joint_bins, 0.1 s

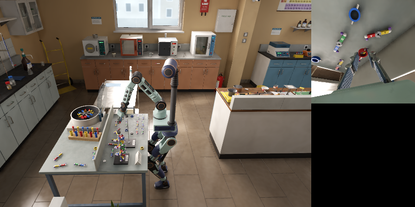R joints -7 33 -17 130 30 -1 -1, 475 -110 83, 31 -20 -93, 57 82 1, 33. Torso joints 340. Base. Camera 134 1660 1351, -3 -86 -51, -100 3 1

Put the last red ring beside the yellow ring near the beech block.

110 121 116 124 122 140 127 49 128 128 128 128
